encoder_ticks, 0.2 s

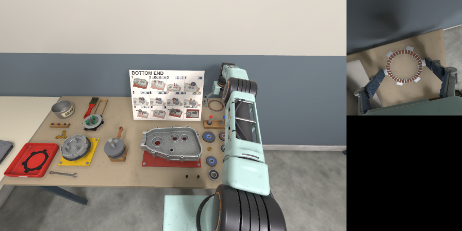R joints 13 83 3 34 -4 64 -11, 706 -139 6, 0 0 -100, 0 -100 0, 126. Torso joints 402. Base. Camera -5 137 753, 63 1 -77, 2 -100 0
2191,2989,2085,2429,2008,2775,1927,126,402,0,0,2048

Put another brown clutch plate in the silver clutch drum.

2192,2945,2084,2480,2008,2767,1928,118,402,0,0,2048
